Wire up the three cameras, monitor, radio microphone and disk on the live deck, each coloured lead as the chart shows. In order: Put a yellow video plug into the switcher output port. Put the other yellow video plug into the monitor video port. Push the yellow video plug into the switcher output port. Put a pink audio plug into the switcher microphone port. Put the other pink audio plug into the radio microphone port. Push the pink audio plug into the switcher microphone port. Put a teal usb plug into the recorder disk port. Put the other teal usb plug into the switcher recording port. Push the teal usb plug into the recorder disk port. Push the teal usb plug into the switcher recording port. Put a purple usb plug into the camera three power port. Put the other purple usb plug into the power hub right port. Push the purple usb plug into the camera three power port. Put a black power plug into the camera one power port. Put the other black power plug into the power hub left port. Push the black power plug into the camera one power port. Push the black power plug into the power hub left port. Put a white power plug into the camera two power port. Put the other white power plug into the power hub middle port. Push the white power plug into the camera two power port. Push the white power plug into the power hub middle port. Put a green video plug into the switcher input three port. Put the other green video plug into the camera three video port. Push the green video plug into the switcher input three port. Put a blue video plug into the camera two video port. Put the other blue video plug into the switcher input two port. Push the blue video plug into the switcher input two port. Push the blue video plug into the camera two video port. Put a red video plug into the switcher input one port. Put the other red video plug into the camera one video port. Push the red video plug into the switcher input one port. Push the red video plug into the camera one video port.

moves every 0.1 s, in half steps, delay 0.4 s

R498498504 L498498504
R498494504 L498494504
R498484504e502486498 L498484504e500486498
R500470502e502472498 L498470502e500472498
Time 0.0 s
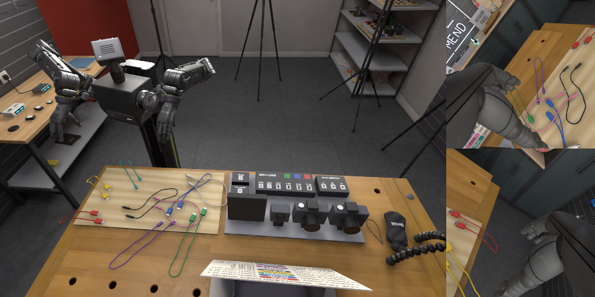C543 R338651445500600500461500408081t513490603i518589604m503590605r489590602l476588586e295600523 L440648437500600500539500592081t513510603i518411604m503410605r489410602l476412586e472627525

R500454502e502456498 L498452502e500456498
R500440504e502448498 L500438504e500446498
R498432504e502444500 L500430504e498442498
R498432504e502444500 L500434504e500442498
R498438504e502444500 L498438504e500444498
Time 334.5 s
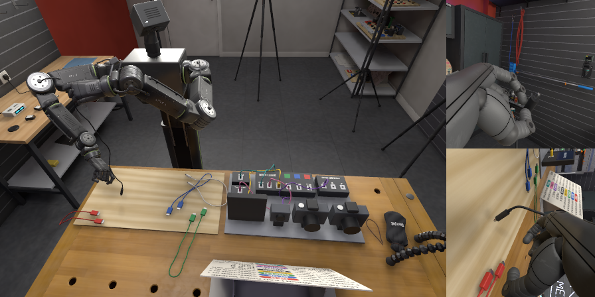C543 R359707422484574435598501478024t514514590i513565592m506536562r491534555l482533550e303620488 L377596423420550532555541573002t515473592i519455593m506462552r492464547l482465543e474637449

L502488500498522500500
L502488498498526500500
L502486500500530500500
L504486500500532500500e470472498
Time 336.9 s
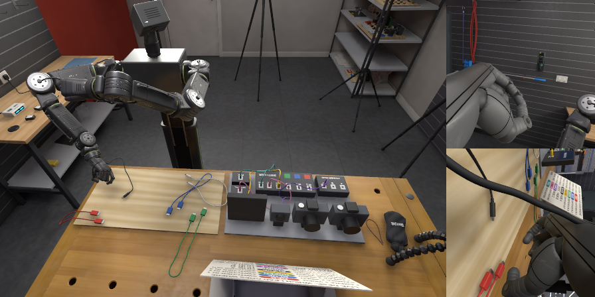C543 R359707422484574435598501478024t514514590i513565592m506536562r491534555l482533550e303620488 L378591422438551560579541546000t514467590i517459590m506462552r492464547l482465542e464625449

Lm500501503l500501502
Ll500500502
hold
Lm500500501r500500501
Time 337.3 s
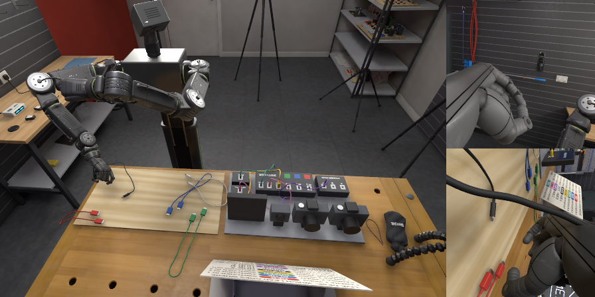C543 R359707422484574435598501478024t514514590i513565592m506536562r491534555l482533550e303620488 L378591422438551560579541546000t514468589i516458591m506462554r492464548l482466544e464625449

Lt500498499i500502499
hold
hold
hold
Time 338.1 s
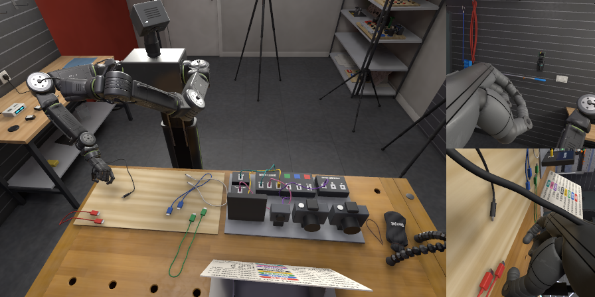C543 R359707422484574435598501478024t514514590i513565592m506536562r491534555l482533550e303620488 L378591422438551560579541546000t514468590i516459591m506463557r492465551l482466546e464625449

hold
hold
hold
hold
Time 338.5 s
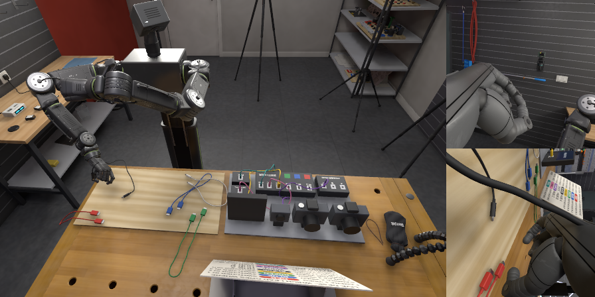C543 R359707422484574435598501478024t514514590i513565592m506536562r491534555l482533550e303620488 L378591422438551560579541546000t514468590i516459591m506463557r492465551l482466546e464625449

hold
hold
hold
hold
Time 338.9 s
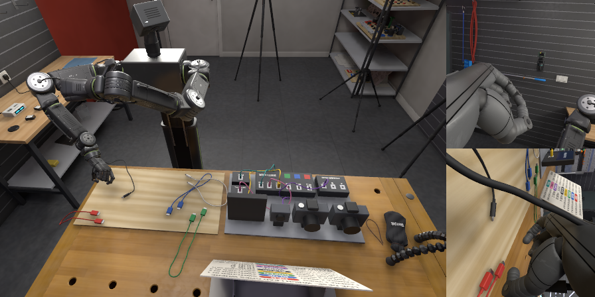C543 R359707422484574435598501478024t514514590i513565592m506536562r491534555l482533550e303620488 L378591422438551560579541546000t514468590i516459591m506463557r492465551l482466546e464625449

hold
hold
hold
hold
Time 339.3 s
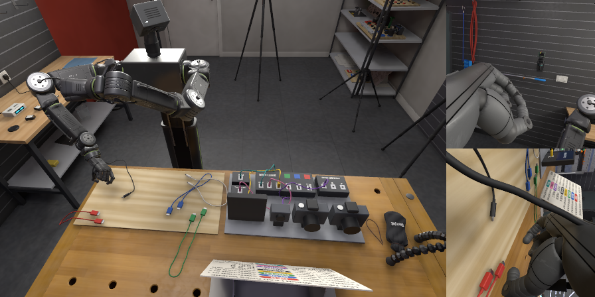C543 R359707422484574435598501478024t514514590i513565592m506536562r491534555l482533550e303620488 L378591422438551560579541546000t514468590i516459591m506463557r492465551l482466546e464625449

hold
hold
hold
hold
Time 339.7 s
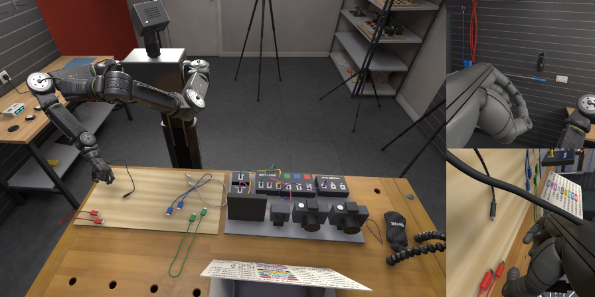C543 R359707422484574435598501478024t514514590i513565592m506536562r491534555l482533550e303620488 L378591422438551560579541546000t514468590i516459591m506463557r492465551l482466546e464625449

hold
hold
hold
L512528502500498496500t500498500e520510498
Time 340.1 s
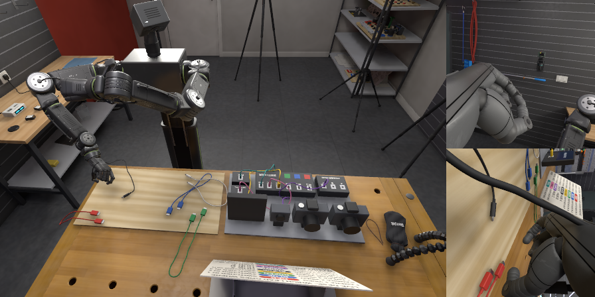C543 R359707422484574435598501478024t514514590i513565592m506536562r491534555l482533550e303620488 L378591422438551560579541546000t514468590i516459591m506463557r492465551l482466546e464625449

L522560502500496492500t500504501i499495501m500500502r500500501l500500501e540528496
L536600502500494486500t499512502i498484502r500501503e564554500
R504496502 L546628502500492482500t499517500i497478500r500501504l500500501e570570503
L550648502500490478500t499514500m500500502r500501503l500500501e578578511
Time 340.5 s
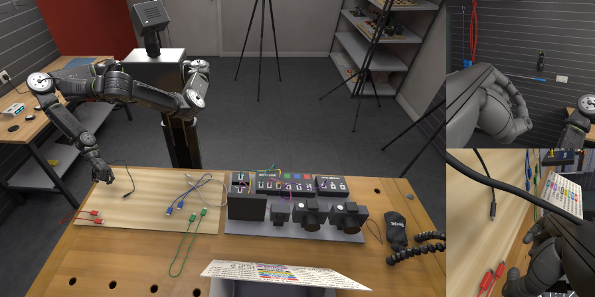C543 R359707422484574435598501478024t514514590i513565592m506536562r491534555l482533550e303620488 L378592422439551560579541546000t514468590i516459591m506463557r492465551l482466546e465625449

L552658502502490476500i499491499m500500504l501501503e574576515
L552660502502490476500r500500501
L552662502502490476500l500500501
L552662502502490476500l500500501
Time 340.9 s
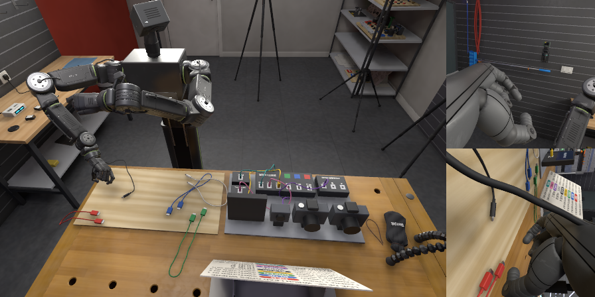C543 R359707422484574435598501478024t514514590i513565592m506536562r491534555l482533550e303620488 L383607422440555558580535549017t514481591i514441592m506463559r492466554l482466547e472631449

L552662502500490476500
L552662502500490476500
L552662502500490476500
L552662502500490476500
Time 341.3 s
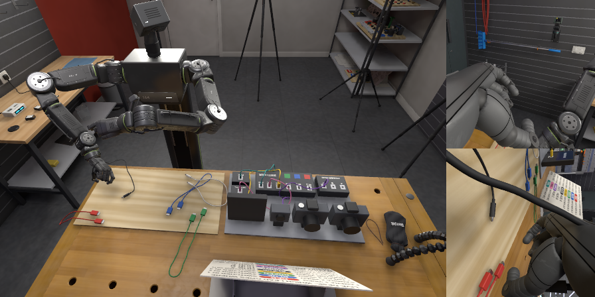C543 R359707422484574435598501478024t514514590i513565592m506536562r491534555l482533550e303620488 L392635422444562555580523555024t513486591i513436591m506463562r492466555l482467550e487647453

L552662502502490476500
L550660502502488476500
L550656502500488476500
L544638502500490478500
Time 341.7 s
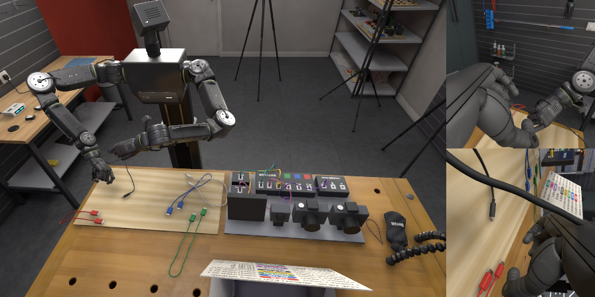C543 R359707422484574435598501478024t514514590i513565592m506536562r491534555l482533550e303620488 L400661422449569552579513560024t513486591i513436591m506463562r492466555l482467550e495656459

L536614504500492482500
L524574504
hold
L506512502
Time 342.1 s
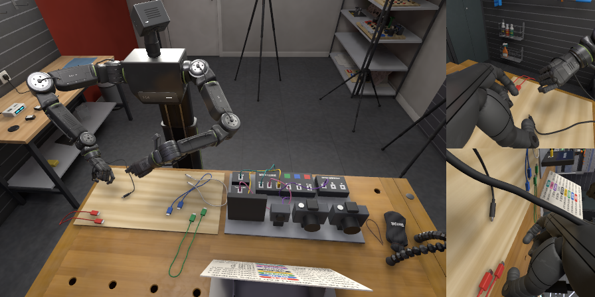C543 R359707422484574435598501478024t514514590i513565592m506536562r491534555l482533550e303620488 L407684422454573550577503564024t513486591i513436591m506463562r492466555l482467550e499662463

hold
hold
hold
hold
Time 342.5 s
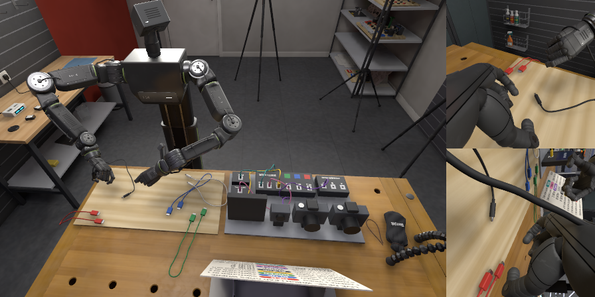C543 R359707422484574435598501478024t514514590i513565592m506536562r491534555l482533550e303620488 L410696422458576550575499566024t513486591i513436591m506463562r492466555l482467550e501666467

hold
L498498502
hold
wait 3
R502500504500502494500
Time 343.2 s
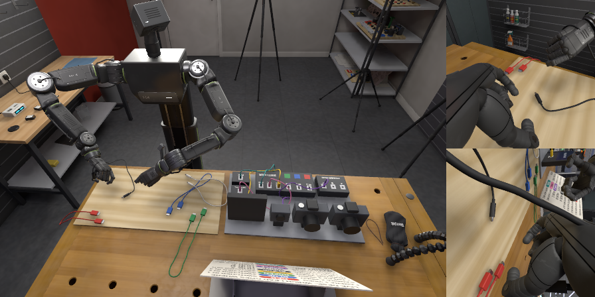C543 R359707422484574435598501478024t514514590i513565592m506536562r491534555l482533550e303620488 L410696422458576549575498566024t513486591i513436591m506463562r492466555l482467550e501666466

R504500506500502486500
R502500506500504478500
R502500506500504474500
R500502508502504470500
R502502508504500468500
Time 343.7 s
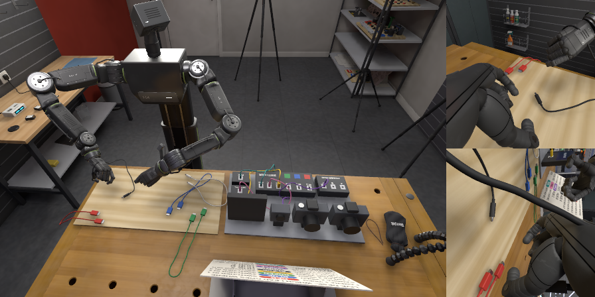C543 R360707422484574435597501478024t514514590i513565592m506536562r491534555l482533550e303620488 L410696422458576549575498566024t513486591i513436591m506463562r492466555l482467550e501666466

R502504508506496468500
R500506508510494468500
R496508508516490472500
R494512508520486474500
